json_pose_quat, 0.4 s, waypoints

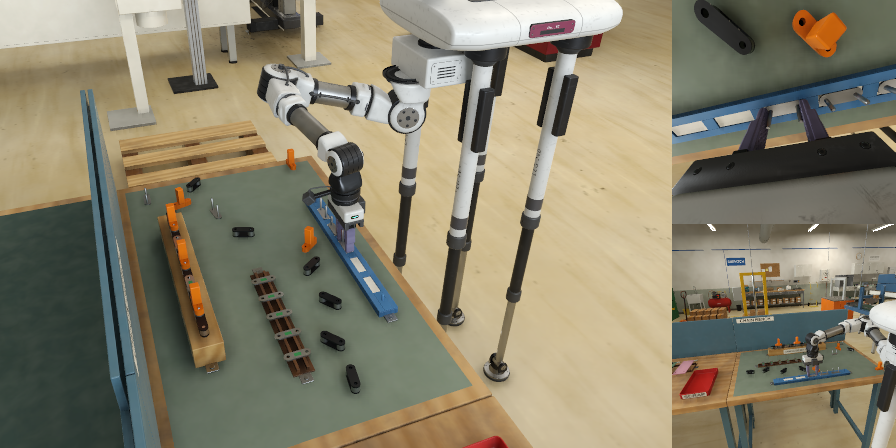R 534 289 893, -2 -1 -100, -1 -100 1, 43. Base. Camera 990 1348 1738, -31 -76 -57, -93 37 1
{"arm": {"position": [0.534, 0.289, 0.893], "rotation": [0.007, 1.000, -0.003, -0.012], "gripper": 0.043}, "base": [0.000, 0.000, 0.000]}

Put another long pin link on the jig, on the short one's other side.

{"arm": {"position": [0.533, 0.288, 0.893], "rotation": [-0.002, 1.000, -0.003, 0.001], "gripper": 0.030}}
